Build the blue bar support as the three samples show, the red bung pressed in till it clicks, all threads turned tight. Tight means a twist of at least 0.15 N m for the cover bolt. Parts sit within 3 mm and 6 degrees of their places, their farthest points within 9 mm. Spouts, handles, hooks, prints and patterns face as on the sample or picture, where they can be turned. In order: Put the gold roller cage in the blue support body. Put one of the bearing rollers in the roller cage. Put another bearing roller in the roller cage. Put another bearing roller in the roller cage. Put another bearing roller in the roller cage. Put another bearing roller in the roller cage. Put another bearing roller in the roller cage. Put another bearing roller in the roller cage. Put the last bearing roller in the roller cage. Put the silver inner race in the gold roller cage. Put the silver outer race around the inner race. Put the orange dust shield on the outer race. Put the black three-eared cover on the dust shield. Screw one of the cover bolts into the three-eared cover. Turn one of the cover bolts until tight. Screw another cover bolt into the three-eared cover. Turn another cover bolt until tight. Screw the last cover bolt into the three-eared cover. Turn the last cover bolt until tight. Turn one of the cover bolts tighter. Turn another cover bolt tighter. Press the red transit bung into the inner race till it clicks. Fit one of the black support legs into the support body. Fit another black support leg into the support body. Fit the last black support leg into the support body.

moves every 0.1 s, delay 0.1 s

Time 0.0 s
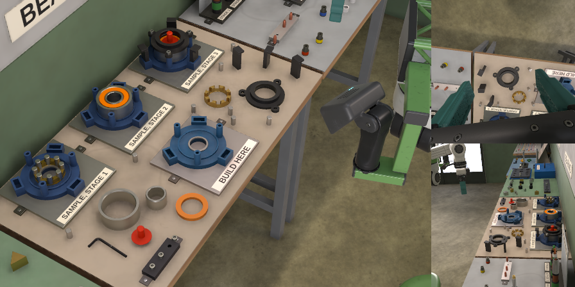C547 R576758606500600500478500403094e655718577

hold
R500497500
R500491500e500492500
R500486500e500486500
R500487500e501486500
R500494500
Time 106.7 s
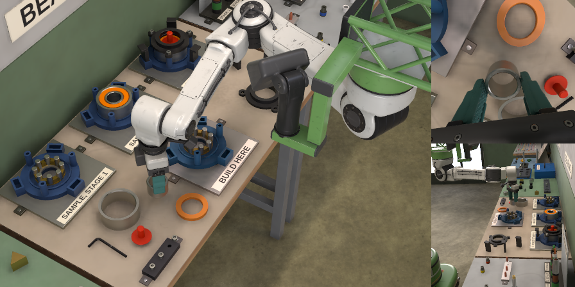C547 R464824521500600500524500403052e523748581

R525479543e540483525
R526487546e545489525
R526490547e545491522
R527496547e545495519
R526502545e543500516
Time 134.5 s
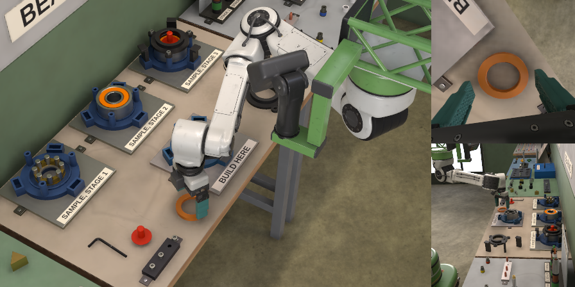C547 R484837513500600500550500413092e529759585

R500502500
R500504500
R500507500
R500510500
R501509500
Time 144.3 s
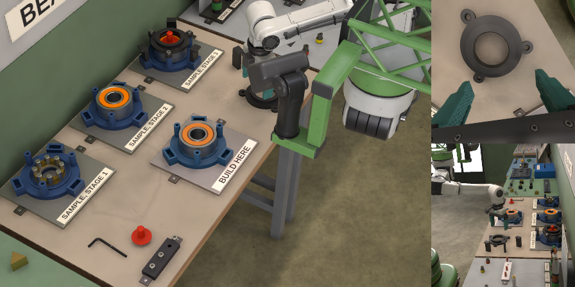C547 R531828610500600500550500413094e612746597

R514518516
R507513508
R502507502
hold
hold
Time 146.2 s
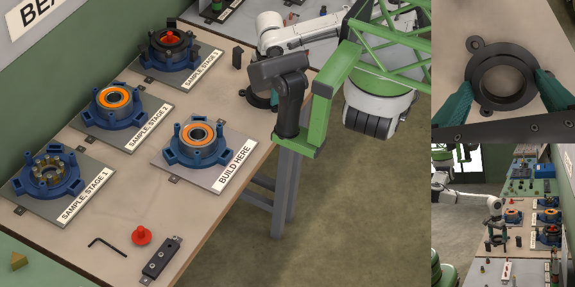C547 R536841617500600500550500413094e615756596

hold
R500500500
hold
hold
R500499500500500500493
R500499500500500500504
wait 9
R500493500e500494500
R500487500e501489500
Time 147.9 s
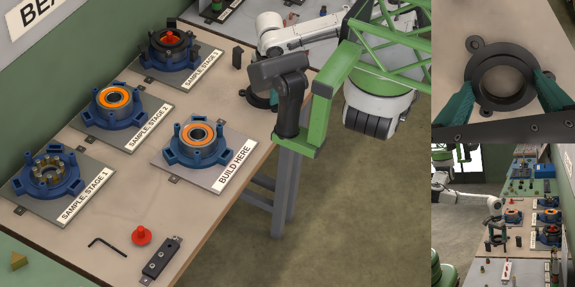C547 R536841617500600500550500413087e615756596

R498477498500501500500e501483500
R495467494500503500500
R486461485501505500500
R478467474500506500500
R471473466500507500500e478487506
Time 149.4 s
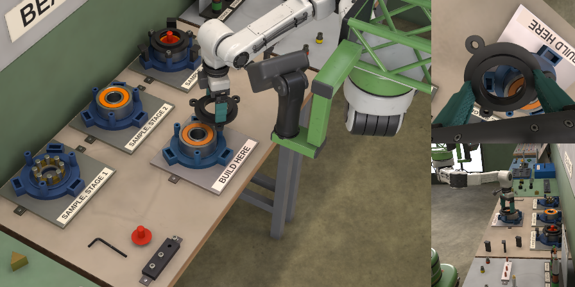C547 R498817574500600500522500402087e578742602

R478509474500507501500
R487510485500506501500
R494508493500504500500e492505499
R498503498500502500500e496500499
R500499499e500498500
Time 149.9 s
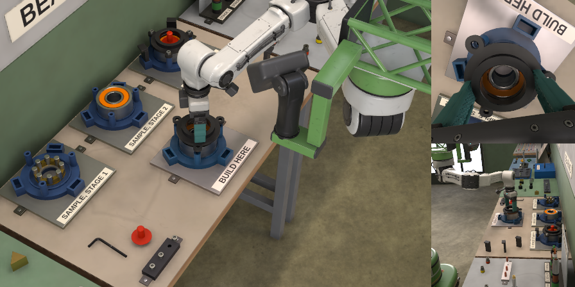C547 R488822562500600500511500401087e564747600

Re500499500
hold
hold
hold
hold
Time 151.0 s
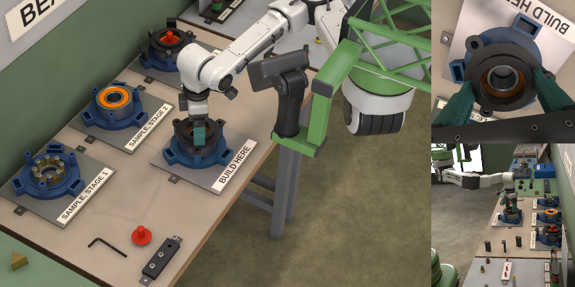C547 R488824562500600500510500401087e563748600

hold
hold
R500498500
R500500500500500500510
hold
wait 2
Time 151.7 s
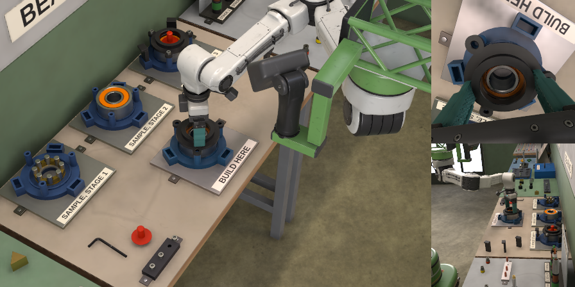C547 R488825562500600500510500401087e563749600

hold
hold
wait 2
R500494500
R500487499
R498480490500497500500e495486498
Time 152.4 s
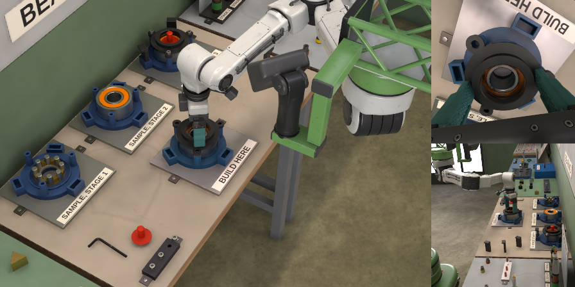C547 R488824562500600500510500401094e563749600

R495477479500493500460e486483495
R490481463500489500460e474488492
R487490451500487500460e463495488
R486497445500486500500e458499485
R486500444500486500500e456502482
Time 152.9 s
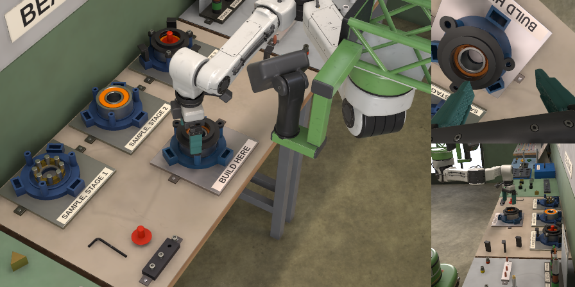C547 R483815545500600500527500404093e553743597

R486502444500486500460e454504478
R485504444500486500460e454506475
R486505445499486500460e456506472
R486506445499486500462e458507470
R486508445500486500500e457509464
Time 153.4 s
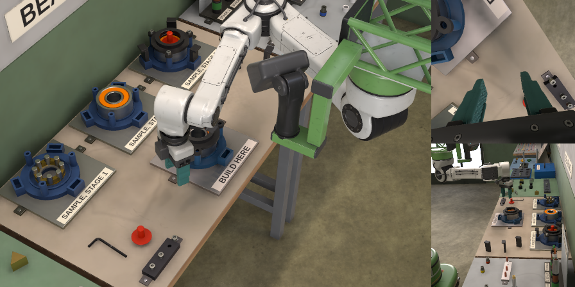C547 R475817515500600500551500414048e529744585

R485509445500486500500e460510463
R486510445500486500500e462510459
R486511445499486501500e466509458
R486514446499486501500
R487515449500486500500
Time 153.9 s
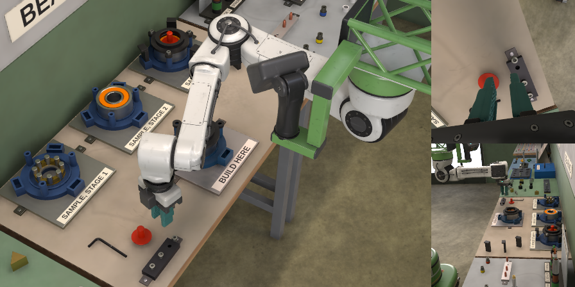C547 R467823486500600500571500430024e507749564

R489518455500486500500
R491519463500487500500e484513466
R494516477500489501500e491508479
R497512488500491501500e496507489
R499507496499494500500e499503497
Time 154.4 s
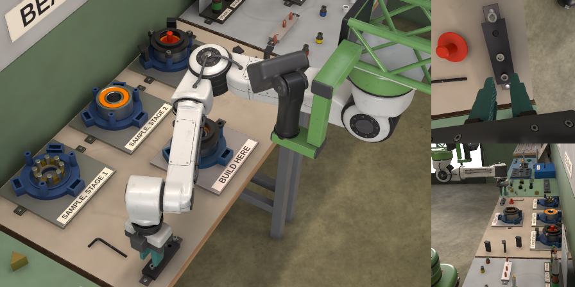C547 R462832467500600501586500448024e497756545

hold
hold
hold
R501502501
R501505501
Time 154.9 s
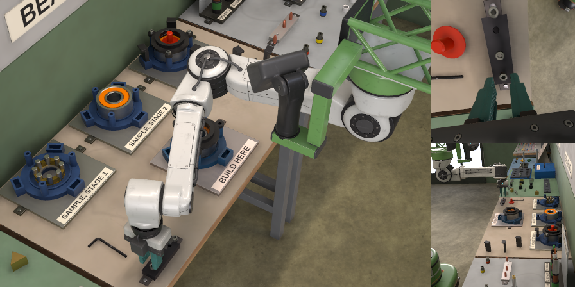C547 R462833466500600500588500452024e496757544

R501509500
R501511500
R501510500
R500507500
hold
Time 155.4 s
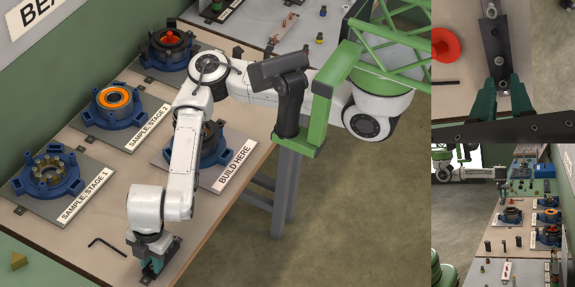C547 R463838467500600500587500452024e496760544

hold
hold
R500500500500500500484
hold
hold
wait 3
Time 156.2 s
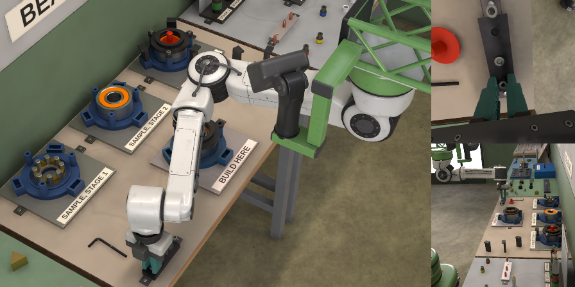C547 R463839467500600500587500452013e496760544

hold
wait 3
R500496500
R501492500
R501486500
R500482502500499500500
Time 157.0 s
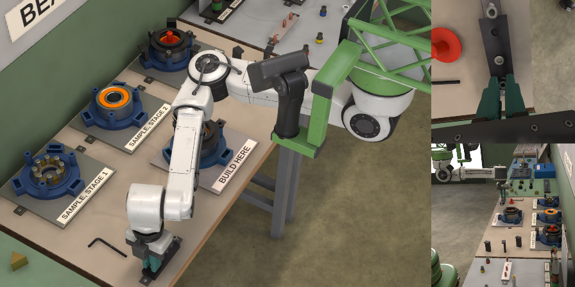C547 R463837467500600500587500452012e496760544

R501478513500491500500
R503476526501481500500e509479523
R504476539500475500500e516479533
R505479547500472500500e522482540
R505482551500471500500e526484542
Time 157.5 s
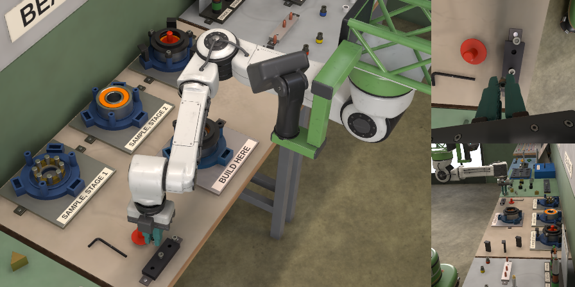C547 R464825479500600500598500478012e500752553

R506484551501471500500e527485538
R506485552501471499500e529488537
R506489553501470499500e531490535
R505489553500470500500e533491533
R505490552500470500500e534493531
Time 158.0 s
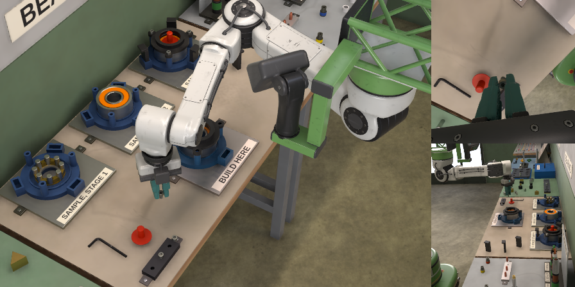C547 R467818504500600500596500526012e516744574

R505490553500471500500e534494528
R505492553501471500500e534494525
R506494554501470500500e535494523
R506495553500470500500
R505495554500470500500
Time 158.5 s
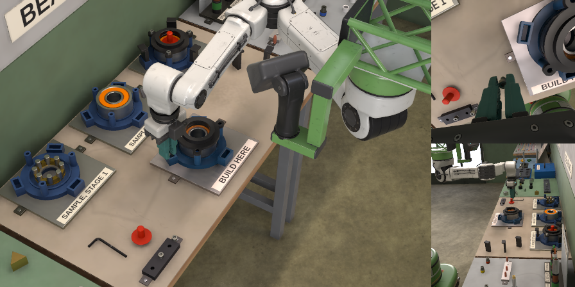C547 R470813535500600500565500576012e534741588

R505498553501470500500
R506501553501470500500e528502513
R506504551500470500500e526502511
R504509545500471500500e519507508
R503514535500471500500e514511506
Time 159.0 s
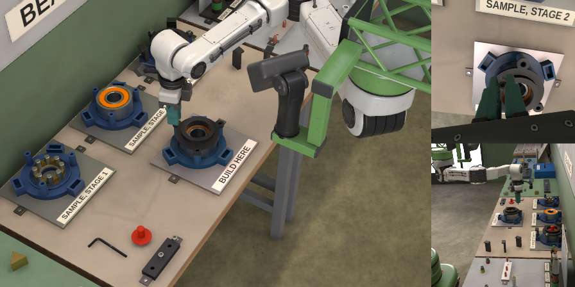C547 R473814563500600499516501599012e551742596

R502514520501474500500e507508503
R501511509501480500500
R500506502501488500500
R500502500500496500500
hold
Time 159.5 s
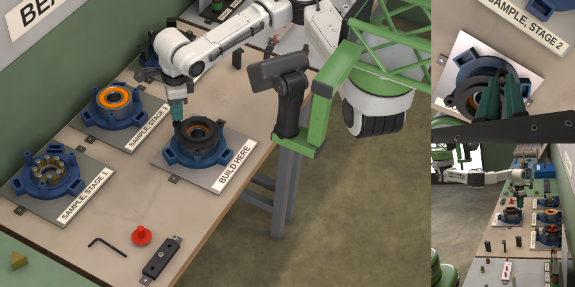C547 R474819571500600500481500598012e554746598

hold
R500499500
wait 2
R500502500
R500504499
R500506499
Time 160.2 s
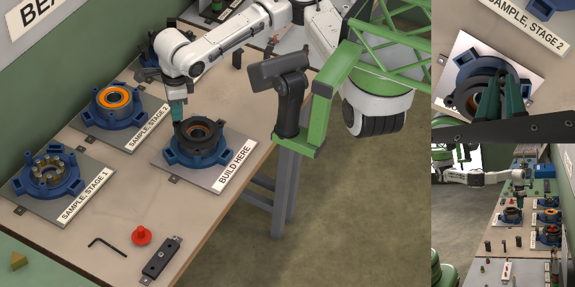C547 R474820571500600500481500598012e554747598

R501506499
R501506500
R500505501
R500504501
R500502500
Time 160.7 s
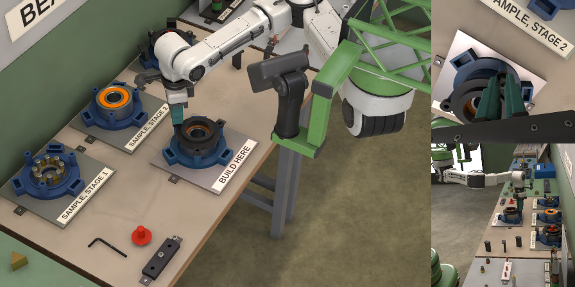C547 R474823571500600500481500598012e554749598

hold
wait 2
R500500500500522500500
R500500500500544500500e500500500
R500500500500553500500
R500500500500554500500e500500500
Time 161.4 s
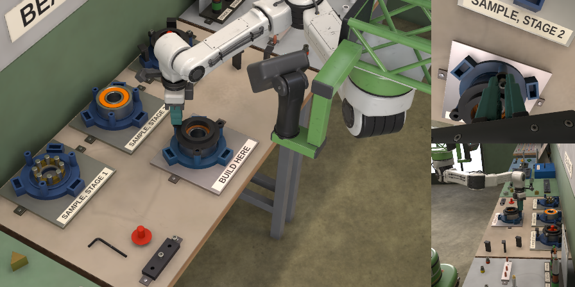C547 R474823571500600500512500599012e554749598

R500500500500554501500
R500500500500554500500e500501500
R500500500500554500500
R500500500500554500500e500500500
R500500500500554500500
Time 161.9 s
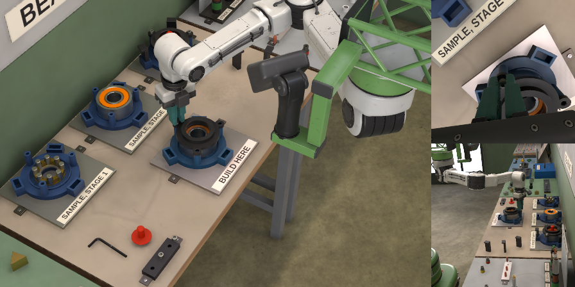C547 R474823571500600500590500544012e554750598

R501500500500554500500
R501500500500554500500e500503500
R501500500500554500500
R501500500500554500500e500501500
R501500500500554500500
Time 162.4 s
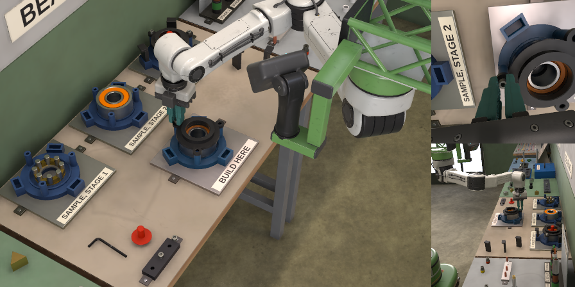C547 R474823571500600500591500458012e555751598

R501500500500555500500e500502501
R501500500500555500500
R501500500500554500500e500500501
R501500500500554500500
R501500500500554500500
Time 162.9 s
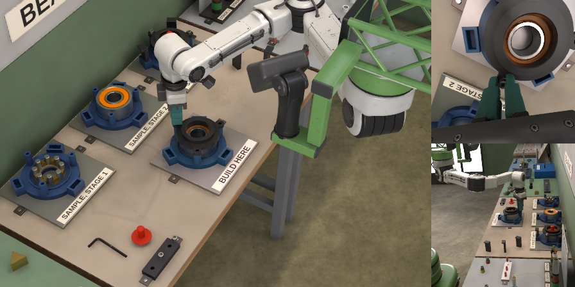C547 R474823571500600500504500400012e555753598

R501500500500554500500e500503500
R501500500500554500500
R501500500500554500500e500502500
R501500500499554500500
R501500500500554500500e500502500
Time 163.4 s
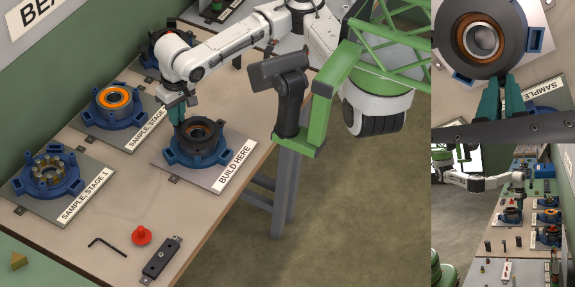C547 R474823571500600500425500434012e555754598

R501500500500554500500
R501500500500554500510e501504500
R501500500500554500504
R500500500500551500500e500504500
R500500500500533500500
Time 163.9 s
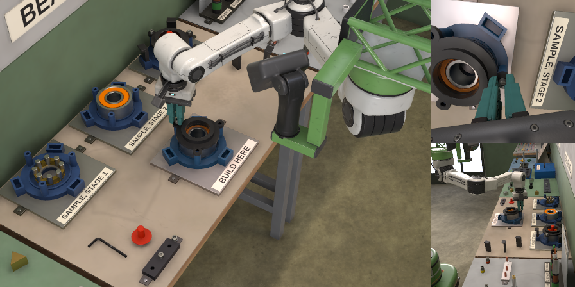C547 R474824571500600500404500526012e555756598

hold
hold
hold
hold
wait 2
R500496499
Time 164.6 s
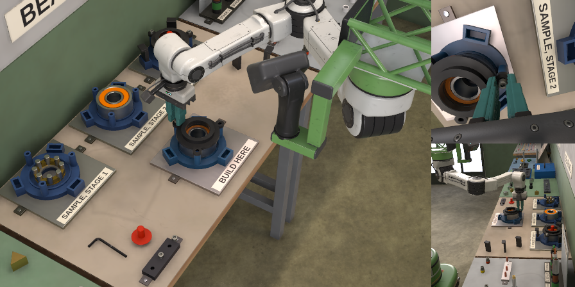C547 R474824571500600500421500561016e555757598

R500492499500497500500
R500494500500478500500e500494500
R500498500500458500500e500495500
R500500500500448500500
R501500500500446500500e499497500
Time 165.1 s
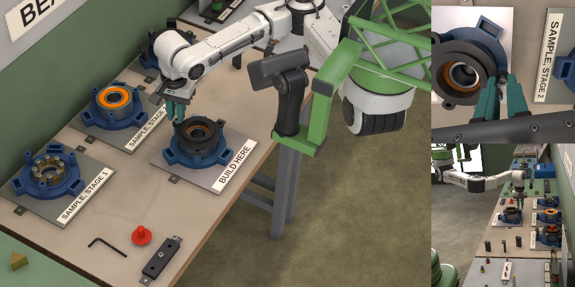C547 R474822571500600500403500525016e555755598

R500499500500446500500
R500499500500446500500e500497500
R500499500500446500500
R500500500500446500500e499494500
R500500500500447500500
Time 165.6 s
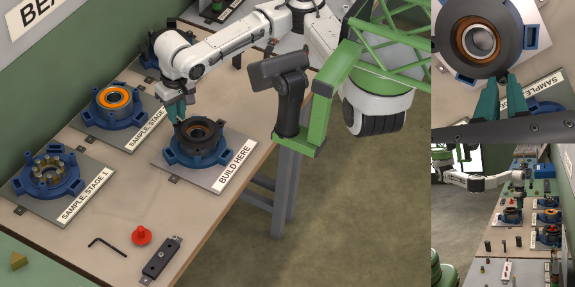C547 R474822571500600500426500432016e555754598

R500499500500447500500
R501499500500446500500e500498501
R500500500500446500500
R500500500501446500500e499497500
R500500500501446500500
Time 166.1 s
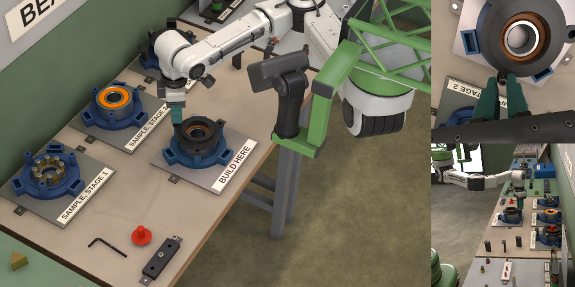C547 R474822571500600500515500401016e555752598

R500499500500446500500e499497501
R500500500500446500500
R500500500500446500500
R501500499500446500500
R500499500501446500500
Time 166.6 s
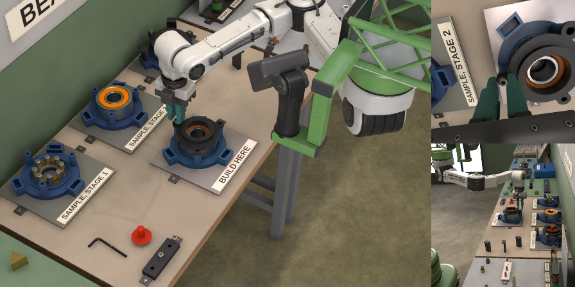C547 R474822571500600500591500459016e555752598

R500499500501446500500
R500500500500446500500
R500500500500446500500
R500500500500446500500
R500499499500446500500
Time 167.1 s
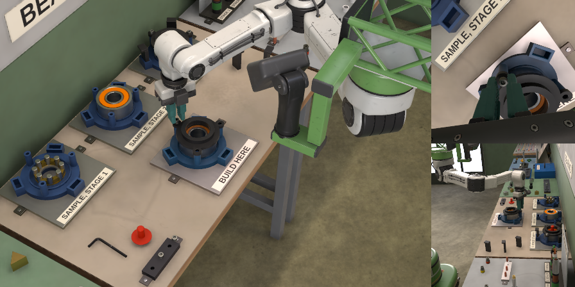C547 R474822571500600500584500554016e555753598

R501499500500446500500
R501500500501446500500
R500500500501446500500
R500500500500450500500
R500503500500468500500
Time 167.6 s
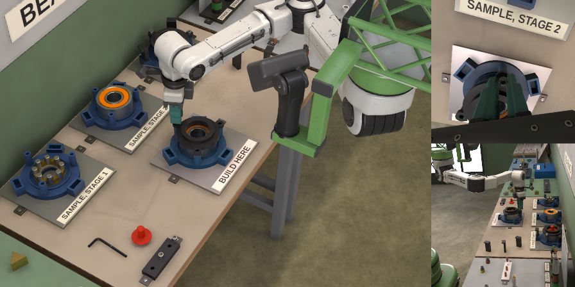C547 R474822571500600500502500600016e555754598

R500506500
R500505500
R500502500500500500500
hold
R500500500500500500491
hold
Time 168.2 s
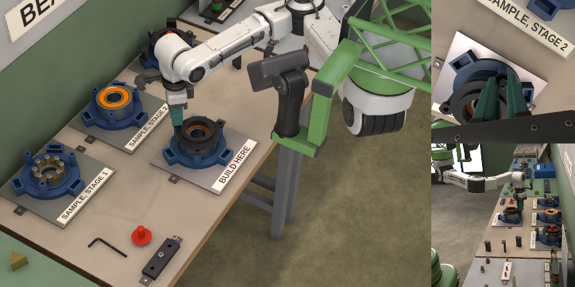C547 R474824571500600500483500599016e555755598

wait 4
R500500500500500500495
hold
hold
R500500500500522500500
R500500500500544500500
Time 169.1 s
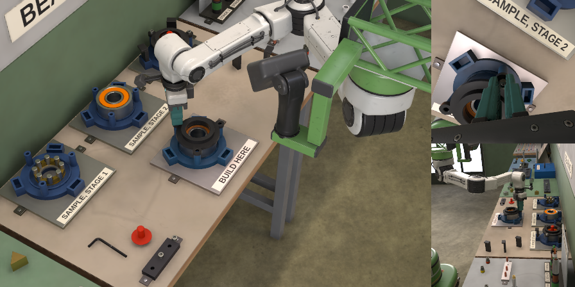C547 R474824571500600500483500599012e555755598

R500500500500553500500e498482500
R500500500500554500500
R500500500500554500500e500492500
R500500500500554500500
R500500500500554500500e500502500
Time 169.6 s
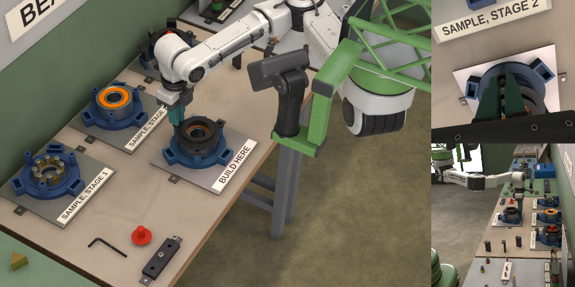C547 R474824571500600500567500574012e555752598

R500500500500554500500
R500500500500554500500e500502500
R500500500500554501500
R500500500500554501500e500504500
R500500500500554500500
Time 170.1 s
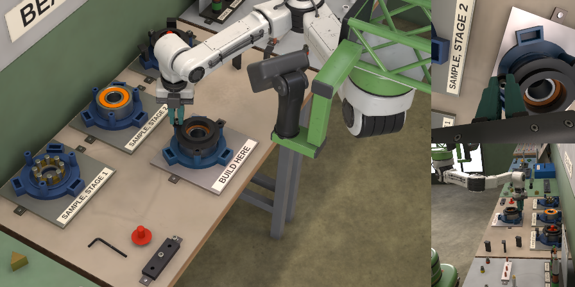C547 R474824571500600500600500495012e555753598

R500500499500554500500e500501500
R500500499500554501500
R500500500500554501500
R500500500499554500500e500503500
R500500500499554500500
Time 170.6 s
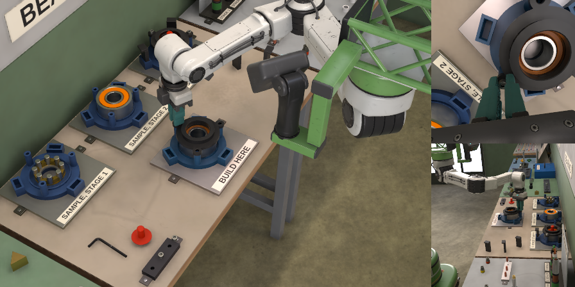C547 R474824571500600500550500414012e555755598

R500500500500554500500
R500500500500554500500e501504500
R500500500500555501500
R500500500500555501500e501504500
R500500500500554500500
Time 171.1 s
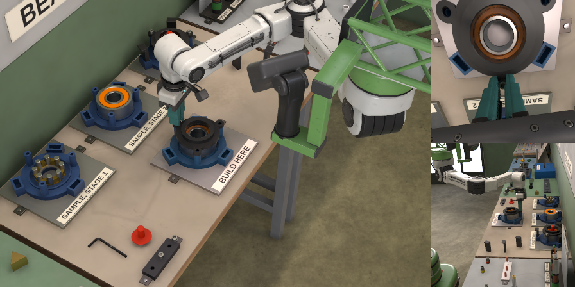C547 R474824571500600500447500415012e555757598

R500500500500554500500e501505500
R500500500500554500500
R500500500500554500500e501504500
R500500500500554501510
R500500500500554501505e501504500
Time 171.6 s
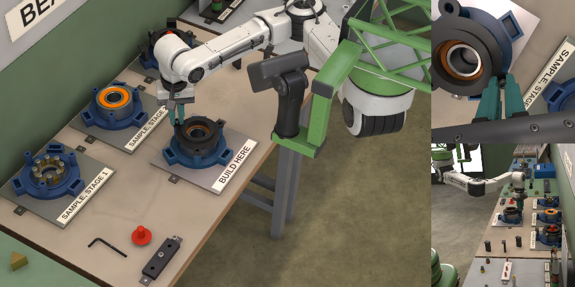C547 R474824571500600500400500499012e555760598

R500500500500550500500
R500500500500532500500
hold
R501500500500502500500
hold
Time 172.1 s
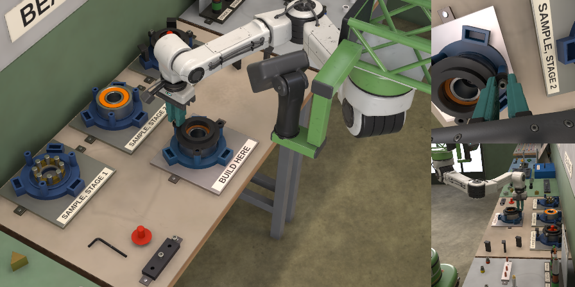C547 R474824571500600500421500562017e555762598

hold
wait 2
R500495500
R500491500500496500500
R500493500500478500500
R500497500500458500500e501492501
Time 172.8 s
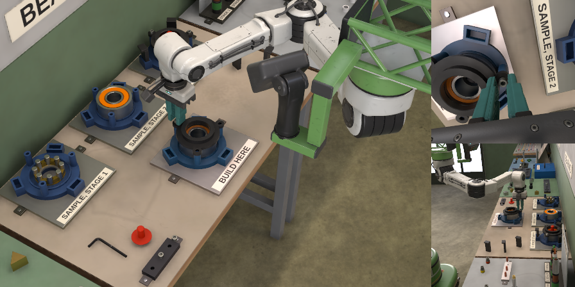C547 R474823571500600500421500561017e556761598

R500499500500448500500
R500499500500446500500
R500500499500446500500e499496500
R500500500500446500500
R500500500500446500500e499495500
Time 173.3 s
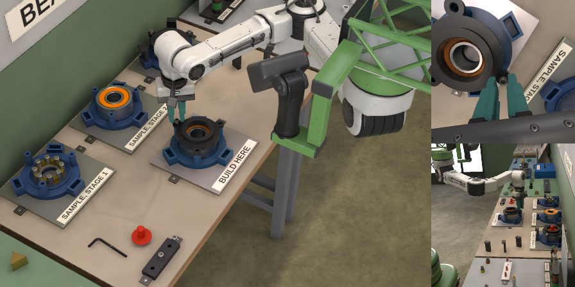C547 R474822571500600500403500476017e556758598

R500500500500446500500
R500499500500446500500e499494500
R500499500500446500500
R500499500501446500500
R500500500501446500500e500497500
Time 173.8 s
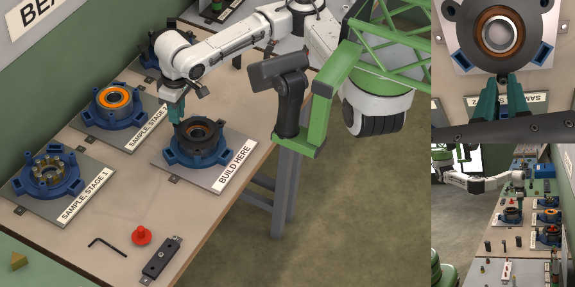C547 R474822571500600500467500406017e555756598

R500500500500446499500
R500500500500446499500e499493500
R501500499500446500500
R501499499500446500500
R500499500500446500500e500496500
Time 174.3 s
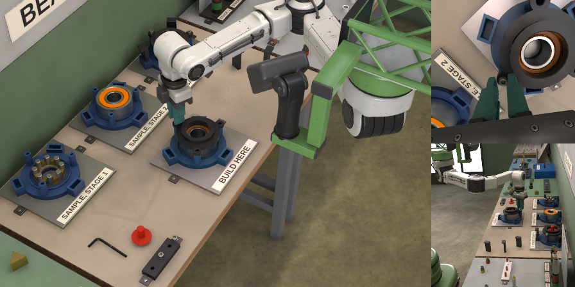C547 R474822571500600500560500420017e555754598

R500500500500446500500
R500499500500446500500
R500500500500446500500e500497500
R500500500500446500500
R500499500500446500500
